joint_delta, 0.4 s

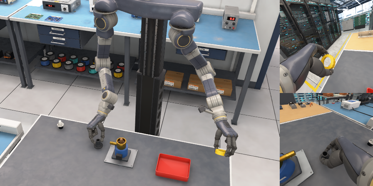R joints -86 -6 49 84 -37 -48 110, 474 -60 42, 38 41 -83, 74 -68 0, 14, tips 15 27 124, 15 66 125, 6 45 63, -10 43 56, -22 41 51. L joints -55 -37 81 97 12 -26 51, 424 552 199, 56 9 -82, -51 -75 -43, 50, tips 15 -13 125, 24 -78 125, 6 -77 125, -10 -43 56, -22 -42 51. Torso joints 797. Base. Camera 1399 536 1167, -75 -30 -60, -40 92 4

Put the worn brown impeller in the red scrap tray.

R505495494543524472471502t500500500i500501500m500499511r500497510l501498508 L501500499500500500500485t500481498i499509499m500509498r500500500l501501501 B500500500
